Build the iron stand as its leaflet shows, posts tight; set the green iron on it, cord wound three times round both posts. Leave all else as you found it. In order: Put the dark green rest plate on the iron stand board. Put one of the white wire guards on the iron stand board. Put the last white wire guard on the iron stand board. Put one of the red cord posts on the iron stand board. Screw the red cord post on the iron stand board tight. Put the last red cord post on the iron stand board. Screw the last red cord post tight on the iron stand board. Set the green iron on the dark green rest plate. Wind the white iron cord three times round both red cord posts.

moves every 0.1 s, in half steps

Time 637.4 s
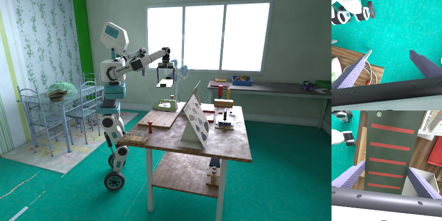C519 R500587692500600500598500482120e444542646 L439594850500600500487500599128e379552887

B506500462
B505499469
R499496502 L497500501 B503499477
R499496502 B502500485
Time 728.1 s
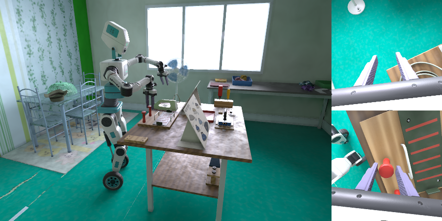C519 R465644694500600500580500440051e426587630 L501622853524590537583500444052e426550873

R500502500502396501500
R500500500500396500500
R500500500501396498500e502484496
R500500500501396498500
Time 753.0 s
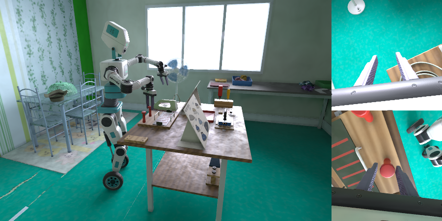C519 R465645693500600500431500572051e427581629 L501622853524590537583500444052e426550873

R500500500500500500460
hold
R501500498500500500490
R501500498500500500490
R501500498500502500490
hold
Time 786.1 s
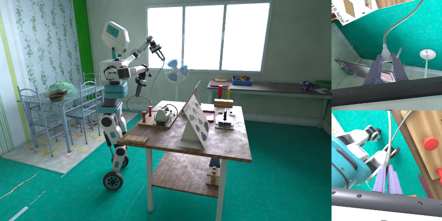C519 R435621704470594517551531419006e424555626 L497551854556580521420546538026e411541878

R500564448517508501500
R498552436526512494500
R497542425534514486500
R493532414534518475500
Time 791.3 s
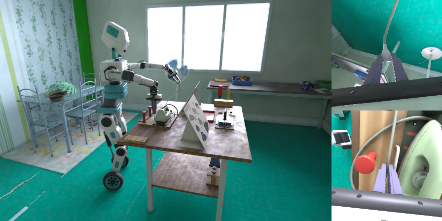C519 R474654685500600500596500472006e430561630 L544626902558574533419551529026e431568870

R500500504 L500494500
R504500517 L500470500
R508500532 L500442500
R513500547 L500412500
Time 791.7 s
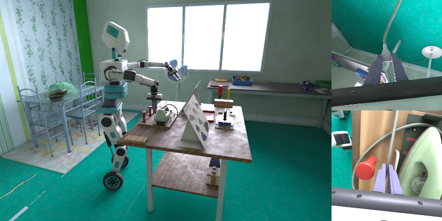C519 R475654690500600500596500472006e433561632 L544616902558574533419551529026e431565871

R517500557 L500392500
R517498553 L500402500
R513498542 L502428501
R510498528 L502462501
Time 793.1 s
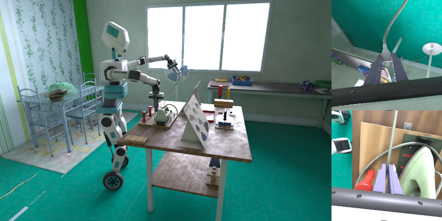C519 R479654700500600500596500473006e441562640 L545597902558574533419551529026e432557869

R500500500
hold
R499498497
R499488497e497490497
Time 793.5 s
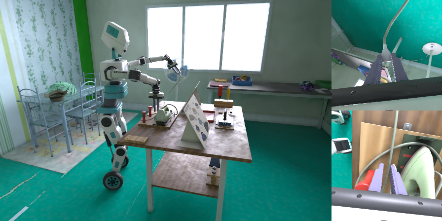C519 R479654700500600500596500473018e441561640 L545597902558574533419551529026e432557869

R500472500e495480496
R500446500e492470494
R498428499
R500426504
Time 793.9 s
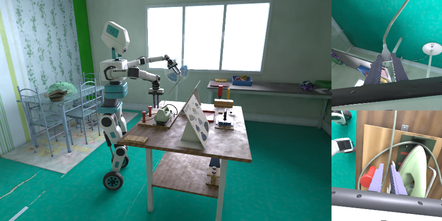C519 R479643700500600500596500473018e439556639 L545597902558574533419551529026e432557869

R502438512500500500516
R504458528
R508476549
R517492574504500500500
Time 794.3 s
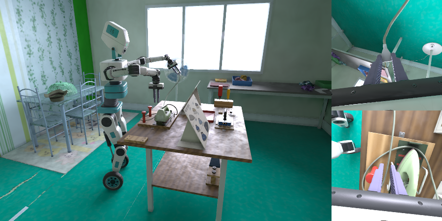C519 R479633706500600500596500473018e442552642 L544597902558574533419551529026e432557869

R524506593507502499500
R529516607510502498500e549508575
R535518619512502496500e545508580
R538520622513502495500
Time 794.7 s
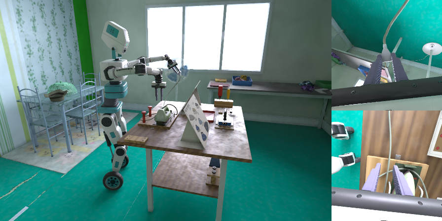C519 R485635726501600505596500472034e452553659 L545597902558574533419551529026e432557869

R540522623516502494500
R540522623516502494500
R540522623516504494500
R540522623514504493500
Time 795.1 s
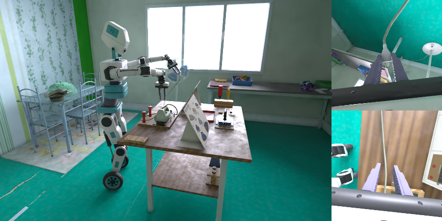C519 R494640756505598517595500470034e459559678 L545597902558574533419551529026e432557869

R538520620514502493500
R535518608513502495500
R530516593513502495500
R524510567
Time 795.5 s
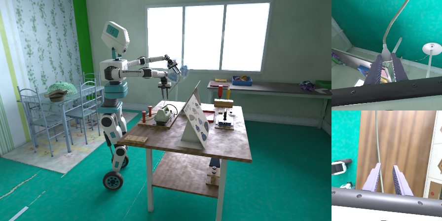C519 R501644780508596525595501468034e460567698 L545597902558574533419551529026e432557869

R516506539506500496500
R508502516
hold
R503500499
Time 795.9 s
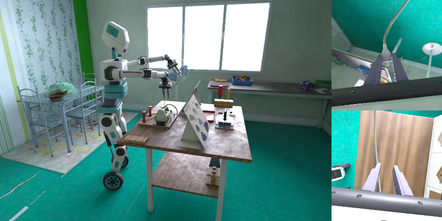C519 R503645786509596528595500468034e459568703 L545597902558574533419551529026e432557869

hold
R500502500
R496508500500498500500
R490518502500492500500
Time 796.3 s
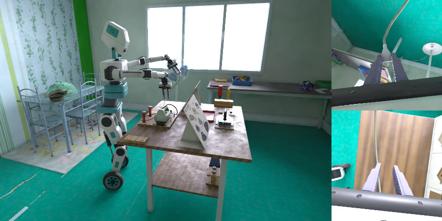C519 R503646786509596528595500470034e459569703 L545597902558574533419551529026e432557869

R485532505500486500500
R481542505498482499500
R478546506498478499500
R475548507500478500500
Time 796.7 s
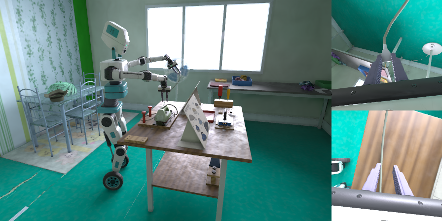C519 R498655787505596528599500484034e459574704 L545597902558574533419551529026e432557869

R478544506500482500500
R483540504500484500500
R490536502500490500500
R497532501
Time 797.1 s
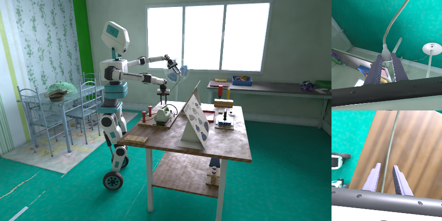C519 R495664788502596529600500494034e458579705 L545597902558574533419551529026e432557869

R500528500
R500522500500500500465
R498512499
R500504500
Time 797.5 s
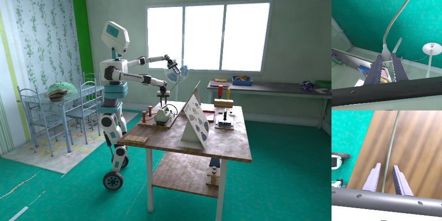C519 R495668788502596529600500494034e457582706 L545597902558574533419551529026e432557869

hold
hold
hold
R497498501
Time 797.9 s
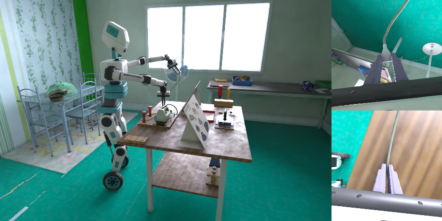C519 R495668788502596529600500494006e457582706 L545597902558574533419551529026e432557869

R494488498500508500500 L490498502500502504500
R493474491500518500500 L478496501498504510500
R484456482500530500500 L462492502497504518500
R478444475500540500500e514438456 L452492501497506523500
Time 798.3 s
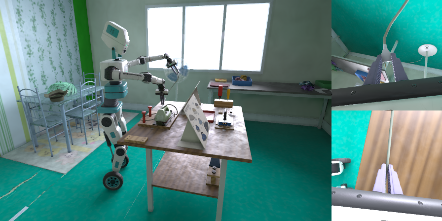C519 R492661785508596528597499477006e459577701 L539596903551580530415543531026e431555870

R472444469500546500500 L450488496495506522500
R470450463499548502500 L448490494494504519500
R466460453499550502500 L451490482494504519500
R459470442499552502500 L452494465491506520500
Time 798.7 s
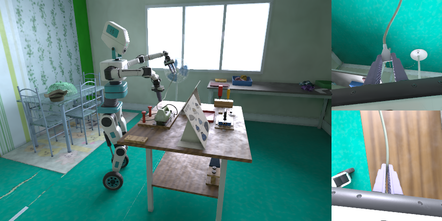C519 R486651778516596525585499447006e460563691 L529594901542587525411533532026e429552871

R451476425499556502500 L447492441490504520500
R445478410499558502500 L442494417489504517500
R439480398499556502500 L440492401
R437482391499554502500 L439490392495502502500
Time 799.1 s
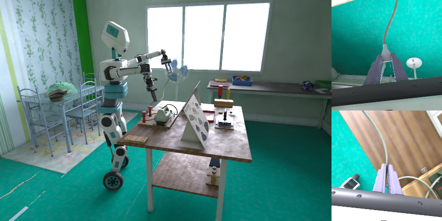C519 R473646756526595516552500414006e458555677 L515593881533593518409526533026e423552875

R436486389498544504500 L441490388494502498500
R438490389497532503500e473478419 L444492390493502497500
R442492395495518507500e466478425 L446494397493502497500
R444492401490506513500 L448492402494504498500
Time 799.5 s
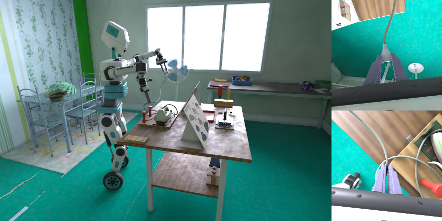C519 R459643732526596509533500406006e452550659 L502591858536592514411530533026e415553880

R445494403487502527500 L449492405496506498500
R445496403485500537500 L451492406496508498500
R448496402493498543500 L453492406494510498500e499486497
R451496404505498541500e416514400 L454492403494512500500
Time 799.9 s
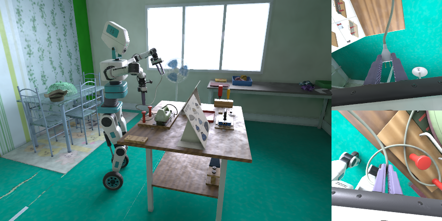C519 R448642711499600503534503406006e440549641 L492589837539592509414533538026e414551880

R460496409521498533500e384526388 L460492405494510500500
R466496416534500523500e354546389 L469494409494506500500
R471496425538502512500e334558404 L473496415492504499500
R475498431536504496500 L475498420492504499500
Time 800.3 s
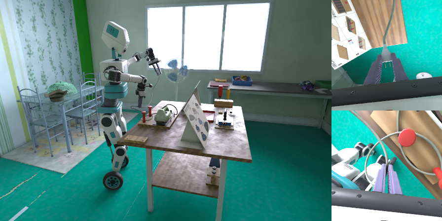C519 R441641693487595529531532410006e409559618 L485588818540592503416535540026e418548877

R481498436536506487500 L480498424492504499500
R480498435533506483500e327562488 L480496424491504501500
R479498426526508474500e321542514 L477496415489504500500
R476498418519512465500e317518538 L472496406489504500500
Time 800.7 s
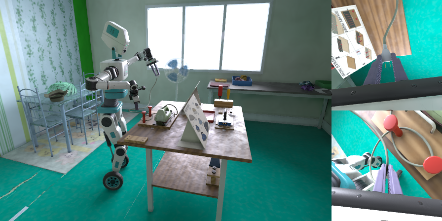C519 R436640678505586551533546418006e369572614 L480587800540591496417539540026e425544871

R474498411512512462500e333504556 L471498403488504502500
R475498409499508461500e361506567 L471498403488506502500
R478498413488502462500e388518570 L473500410490506502500
R485496418479496463500 L478500419490506502500
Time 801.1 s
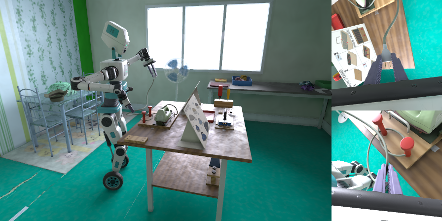C519 R431639658533581548542533415006e336575629 L473587779539591488418540540026e434539861

R493496423471490466500 L479500426490504504500
R501498425466486468500e461498536 L480500433491504505500
R507498427468484473500e479492519 L482500440492504503500
R507498436479486483500e497496503 L484500445
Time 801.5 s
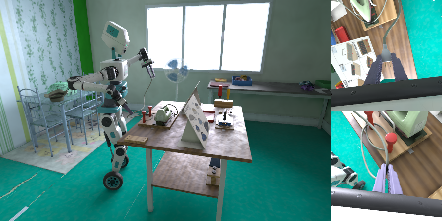C519 R431639644546581535554506416006e327575637 L470587767536592482417540540026e440537852

R509496447491488490500e508506492 L488500456496502500500
R509498463498490495500 L493498471497502501500
R507498479499494497500 L494500484497502501500
L496500494
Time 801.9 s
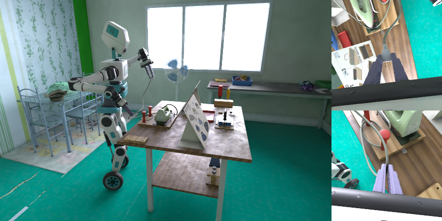C519 R433638635549580536560499420006e329577635 L467587759535591480418541539026e443536847

hold
hold
hold
R497502507499502502500 L503500508
R496502520500506504500 L507500518
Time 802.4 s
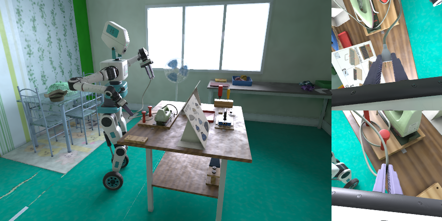C519 R433638636549580535559500419006e329577635 L468587760535591480418541539026e443536848

R492502540505510509500 L512500533503498499500
R489502556512512514500e495484502 L516498546505498498500
R490502570523514523500e512484486 L517498557508498497500
R493502578533514531500e531482467 L520500565508496497500
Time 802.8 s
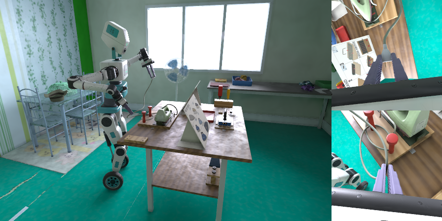C519 R431639648543582538550514415006e329573635 L471587769537591483418541540026e439538854

R501504581530510537500e552484453 L523500568507496499500e470508541
R510504580526506537500 L524500573509496499500e468506541
R516502581517502537500 L524502582510496498500
R522502583507496540500 L527504591512496498500
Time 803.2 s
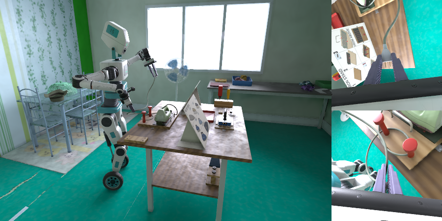C519 R433640665522582552537542417006e344569623 L476587786539591489417540539026e432541864

R525502586496490542500 L529506601513496501500
R526504589486488540500 L531508606513496501500
R525502586473488532500 L529508601513496501500
R521502578464490524500 L524506593511496500500
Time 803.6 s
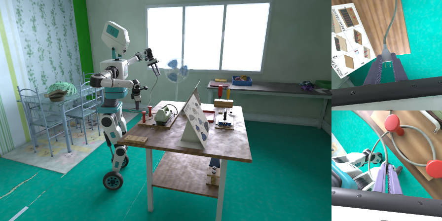C519 R438640684492590543531543415006e383567613 L483588808539592498416536541026e423547873

R523502575459492515500e689490530 L524504588510496502500e468510524
R527502576458494502500 L526504587510496502500
R528502579458498491500e673494579 L528506588510498502500
R534504590467500480500 L532506594510498502500
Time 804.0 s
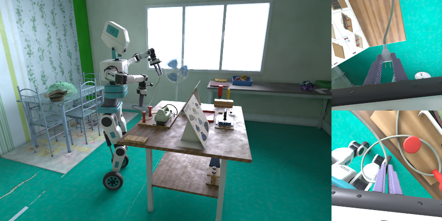C519 R444641701488599511534515407006e424565625 L488590828537593506414532541026e417550878

R543504600481498468500 L540504601510498502500
R552506604495496459500 L549506605508498501500
R556508604510494456500 L552506602507498503500
R555508601515490463500 L555506597507500503500
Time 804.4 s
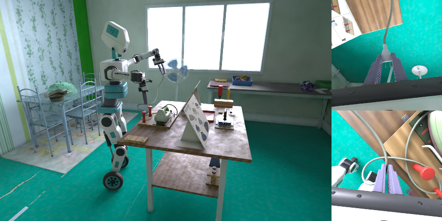C519 R455642724516599505538499408006e446566646 L499591851534593511413527541026e415553880

R554506599514486478500e538512564 L556506593508500501500e514498493
R557510596508480490500e535508567 L560510590506498502500e521492487
R562516595503470497500e532508568 L564510590504494502500
R563520592503460499500e526510563 L569512583502492501500
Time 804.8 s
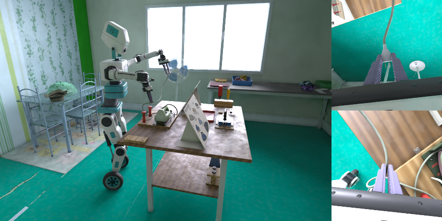C519 R467645745524596514552500415006e455568661 L511593871531594515411523540026e420552877

R565522588503454499500 L571514578500492500500
R563524578503450499500 L570512571502490494500
R556526569503452499500 L567510558506490485500
R550530558503458499500 L558506544509492480500
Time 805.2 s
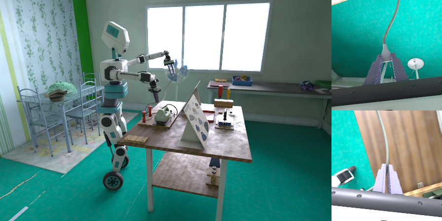C519 R479650761518596521576500435006e458572675 L524596886531593517409524534026e431552869

R542534546503462499500 L546504530508494482500
R537536537501466498500 L539504521507496483500
R534542532500468500500 L536504517506496485500
R533544529502472501500 L531504515503498488500
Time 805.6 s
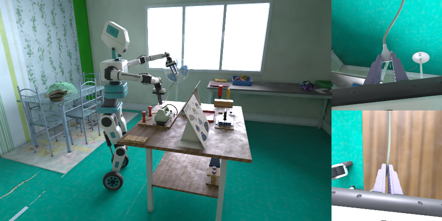C519 R489659772510596526592500461006e459578685 L535598893543587524412535532026e433554868

R529542525503474499500 L526504511502498490500
R522534520501480498500 L520502509503498493500
R516526513501486498500 L514500504502500494500
R510516506500492500500 L507500503502500496500
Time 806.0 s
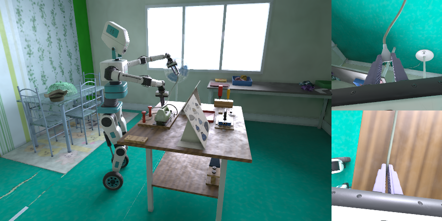C519 R493666777507596528597501475006e458583692 L539599895547584525413539531026e434555867

hold
hold
R499500497501500498500
R501500498
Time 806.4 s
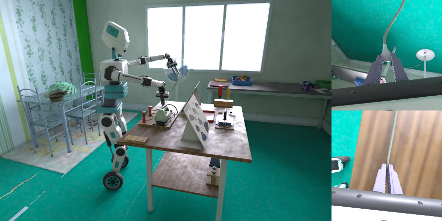C519 R494667777506596528597501477006e458584693 L540599896548584526414540531026e434555867

hold
hold
hold
hold
